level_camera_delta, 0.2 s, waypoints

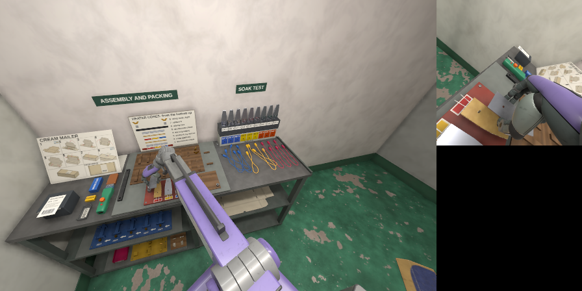R -384 724 563, -5 100 2, -97 -5 -25, 37, tips 15 19 122, 24 72 123, 6 71 123, -8 28 64, -17 31 56. Base. Camera 1618, 0 62 78, 100 0 0

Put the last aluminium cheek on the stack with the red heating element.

R520515478500500499485t501511498i500495500m500495499r500500500l501500501 B500500500
